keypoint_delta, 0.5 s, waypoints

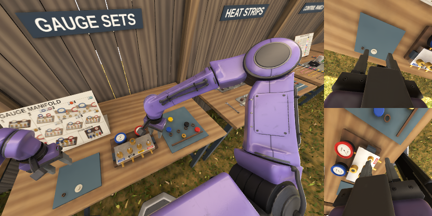R -33 502 300, -1 100 0, 91 1 -41, 39. L -430 501 143, 0 100 0, 82 0 57, 50. Base. Camera 644, 0 72 69, 100 0 0

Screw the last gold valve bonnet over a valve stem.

R638523548497501467507500531 L500500500500500500500500500 B500500500
